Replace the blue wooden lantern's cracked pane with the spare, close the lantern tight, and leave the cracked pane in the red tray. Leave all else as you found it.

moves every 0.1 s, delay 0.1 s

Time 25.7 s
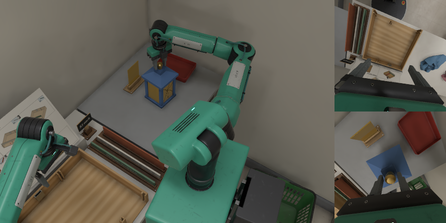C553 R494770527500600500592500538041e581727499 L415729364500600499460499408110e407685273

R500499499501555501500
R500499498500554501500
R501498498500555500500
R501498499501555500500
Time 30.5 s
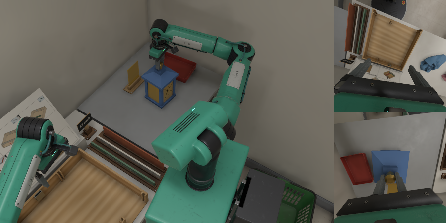C553 R493770527500600500452500412029e581727499 L415729364500600499460499408110e407685273

R500501498501500499512
hold
hold
R501498499500501500500
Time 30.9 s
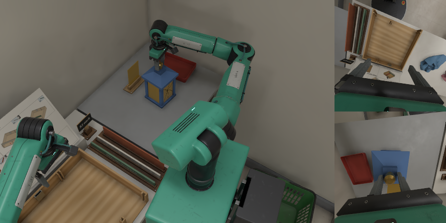C553 R493771527500600501453501412041e581728499 L415729364500600499460499408110e407686273

R501498499500504500500
R501498499500523501500
R501498498501544501500
R501498498501553500500
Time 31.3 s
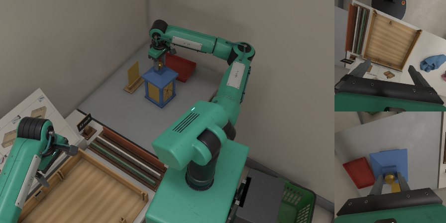C553 R493770527500600500433500426041e581728499 L415728364500600499460499408110e407685273

R500499499500554500500
R500499499500555501500
R501499499501555501500
R501498498501555500500
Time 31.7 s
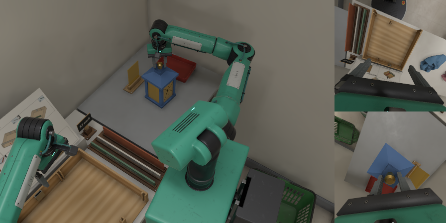C553 R493770527500600501400500499041e581728499 L415729364500600499460499408110e407685273

R501498498500554500500
R500499499500554501500
R500499499501554501500
R501498498501554501500
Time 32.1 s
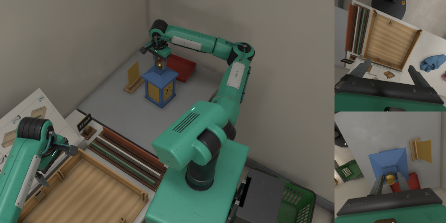C553 R493770527500600500431500572041e581728499 L415729364500600499460499408110e407685273

R501498498501555500500
R501498499500555500500
R500499499500554501500
R500499499501555501500
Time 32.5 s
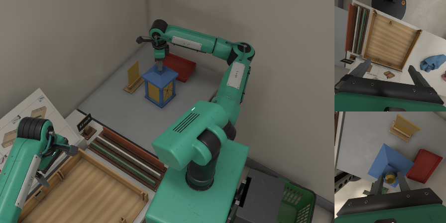C553 R493770527500600500505500600041e581728499 L415729364500600499460499408110e407685273

R501498498501555500500
R501498498501554500500
R500498498501555501500
R500499499500554501500
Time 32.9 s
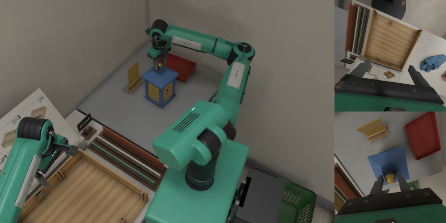C553 R493770527500600501577499564041e581728499 L415729364500600499460499408110e407685273

R501499499500554500500
R501499498500555500500
R501498498501554500500
R501498499501554500500
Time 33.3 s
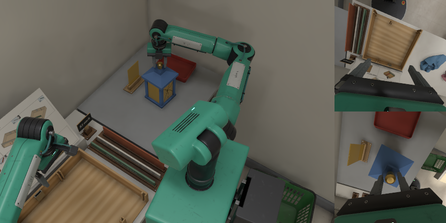C553 R493770527500600500599500487041e581728499 L415729364500600499460499408110e407685273

R500498499501554501500
R500499499500555501500
R501499498500554500500
R501498498500554500500
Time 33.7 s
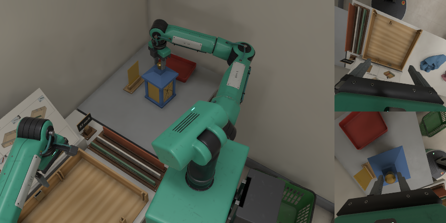C553 R493770527500600500557500418041e581728499 L415729364500600499460499408110e407685273

R500498499501550500500
R501499499501532500500
R501499498500512500500
hold
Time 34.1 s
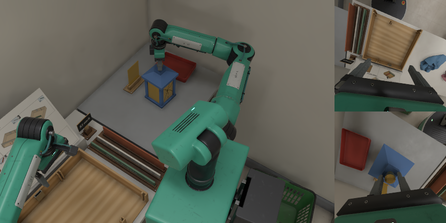C553 R493770527500600501503501400041e581728499 L415729364500600499460499408110e407685273

hold
R500499499500500500460
hold
hold
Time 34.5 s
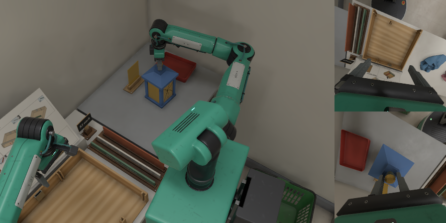C553 R493770527501600500502500400029e581728499 L415729364500600499460499408110e407685273

R501498498
R501498498500496500500
R501498498500477500500
R501498498500456500500
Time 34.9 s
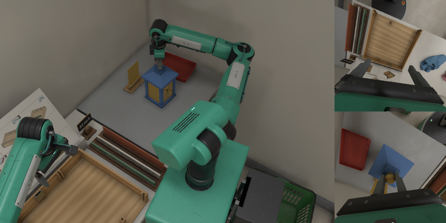C553 R493770527500600500517500401029e581728499 L415729364500600499460499408110e407685273

R501498498500447500500
R501498498500445500500
R501499499500446500500
R501499499499446499500
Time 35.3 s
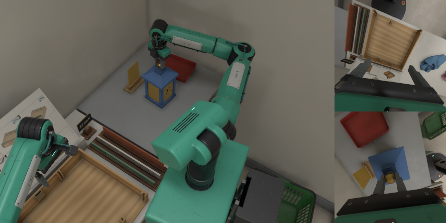C553 R493770527500600501577501436029e581728499 L415729364500600499460499408110e407685273

R501499499499445499500
R500499499500445499500
R501499498500446499500
R501499498500446499500
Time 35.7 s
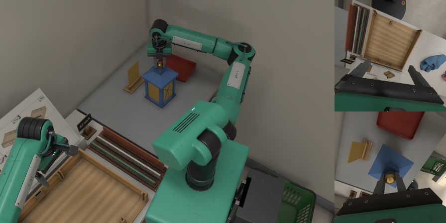C553 R493770527500600501599500513029e581728499 L415728364500600499460499408110e407685273

R501499498500445499500
R501499498500445499500
R501499498500446498500
R501499498500446498500
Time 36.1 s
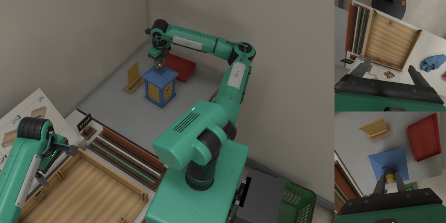C553 R493770527499600501559500581029e582727499 L415729364500600499460499408110e407685273

R500500498500445499500
R500500498500445499500
R501500498500445499500
R501500499500445499500
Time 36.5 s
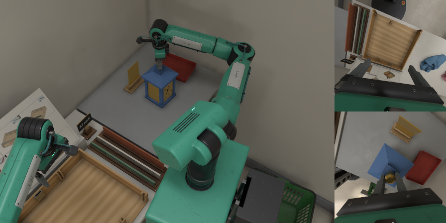C553 R493769527500600501481499598029e581728499 L415729364500600499460499408110e407685273

R501500498500445499500
R500500498500446499500
R500500498500445499500
R501500498500445499500
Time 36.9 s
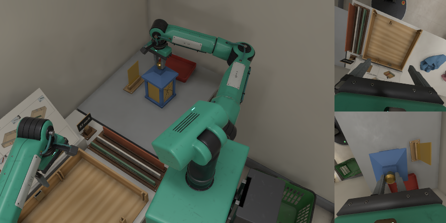C553 R493769527500600501415500552029e581728499 L415729364500600499460499408110e407685273

R501500498500446499500
R501500498500445499500
R501500498500446499500
R501501498500445499500
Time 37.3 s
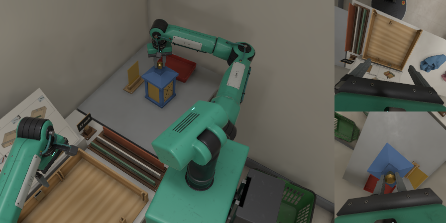C553 R493769527500600501404500473029e581728499 L415729364500600499460499408110e407685273

R501501498500445499500
R501501498500449499500
R501501498500468499500
hold
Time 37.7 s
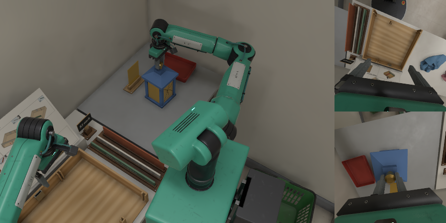C553 R493769527499600500449500414029e581728499 L415729364500600499460499408110e407685273

R501501498501498499500
hold
hold
R501501498500501499512
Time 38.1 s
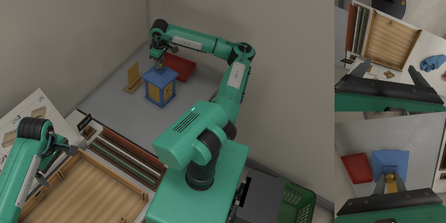C553 R493769527499600501453500412029e581728499 L415729364500600499460499408110e407685273

hold
hold
hold
R500498498501504500500
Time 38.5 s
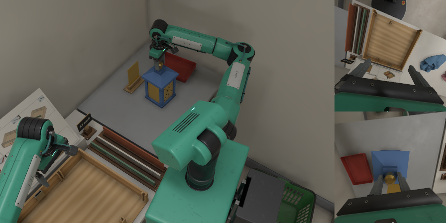C553 R493770527500600500452500412041e581728499 L415729364500600499460499408110e407686273

R500498498501522500500
R501498499500541500500
R501498499500550501500
R501498499501552501500
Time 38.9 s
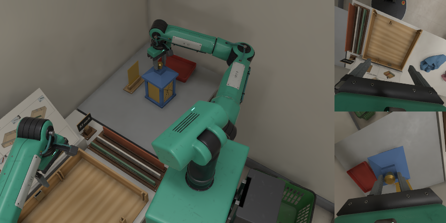C553 R493770527500600500421500439041e581728499 L415729364500600499460499408110e407685273

R501498498501552500500
R500498498500552500500
R500498499500552501500
R501499499501551501500
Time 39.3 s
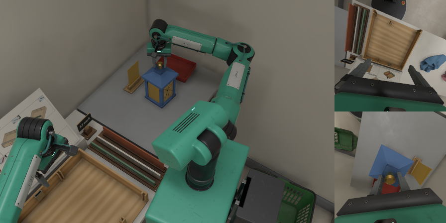C553 R493770527500600500401500513041e581728499 L415729364500600499460499408110e407685273

R501498498501552500500
R501498498500552500500
R501498499500552501500
R501499499501552501500
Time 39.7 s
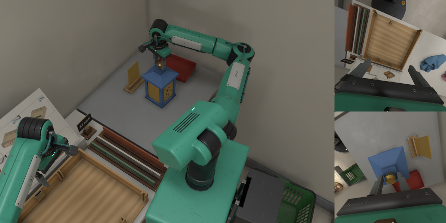C553 R493769527500600500439500579041e581728499 L415729364500600499460499408110e407685273

R501498498501552500500
R500498498500552500500
R500498499500553501500
R501499499501548500500
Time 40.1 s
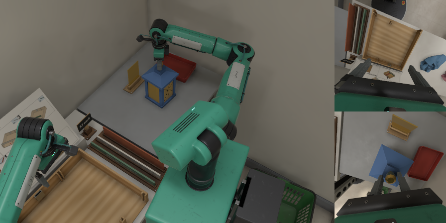C553 R493769527500600500513500599041e581728499 L415729364500600499460499408110e407685273

R501498499501530500500
R500498498500511500500
hold
hold
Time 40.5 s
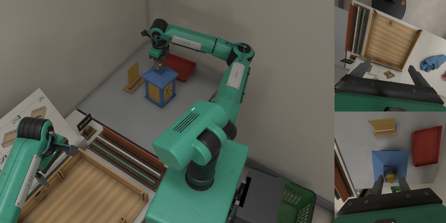C553 R493769527500600500548500588041e581729499 L415729364500600499460499408110e407685273

R501499499501499500460
hold
hold
hold
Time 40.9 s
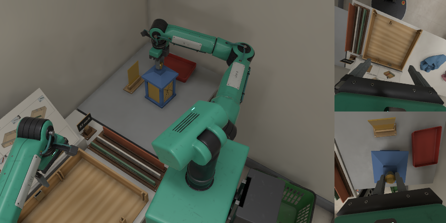C553 R493769527500600501548499588029e581728499 L415729364500600499460499408110e407685273

R500499498500497500500
R500499498500480500500
R500499498500461500500
R501499498500453500500
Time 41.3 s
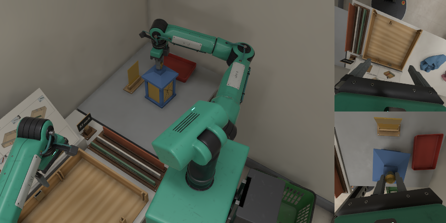C553 R493769527500600501528499596029e581729499 L415728364500600499460499408110e407685273

R501499498499452500500
R500499498499451499500
R500499498500451499500
R501499498499452500500
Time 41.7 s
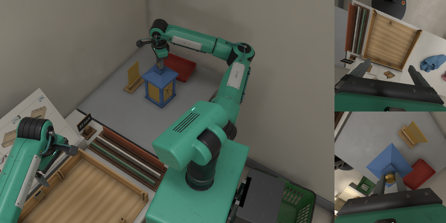C553 R493769527500600501457499590029e581728499 L415729364500600499460499408110e407686273

R501499499499452499500
R501499498500452499500
R501500498500451499500
R501500498499451499500
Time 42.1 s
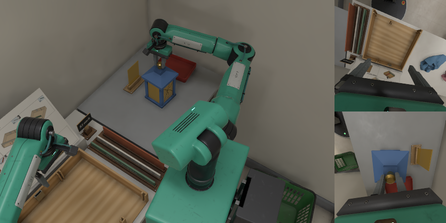C553 R493769527499600501408499539029e581728499 L415729364500600499460499408110e407685273

R500500498499451499500
R500500498500451499500
R500500499500452499500
R501500499500451499500
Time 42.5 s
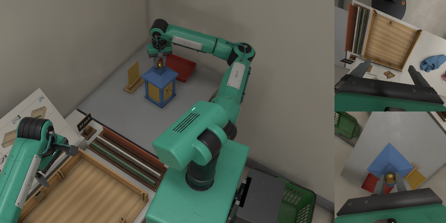C553 R493769527500600501406500466029e581728499 L415729364500600499460499408110e407685273

R501500498500455499500
R500500498500472499500
hold
hold
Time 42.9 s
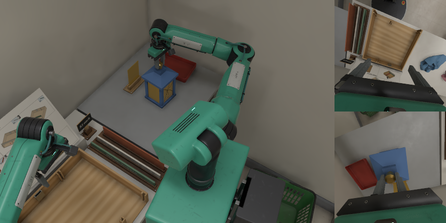C553 R493769527500600501435501424029e581729499 L415729364500600499460499408110e407685273

hold
R500498499
R500496499
R500494499
R501493498500500501500
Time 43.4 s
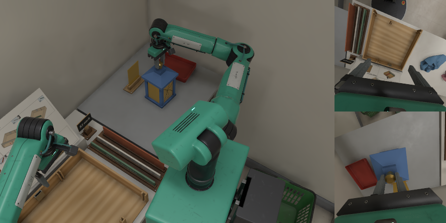C553 R493768527501600501435501424029e581729499 L415729365500600499460499408110e407686273

R501495498
hold
hold
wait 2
R500491498
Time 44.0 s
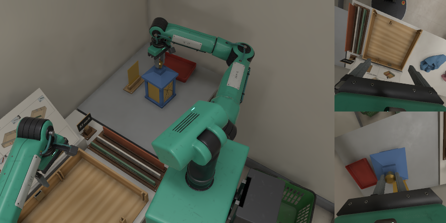C553 R493767527500600501435501424029e581729499 L415729364500600499460499408110e407685273

R500484497500501500500
R496483493500504500500
R491487487500507500500e487509505
R484501478500511500500
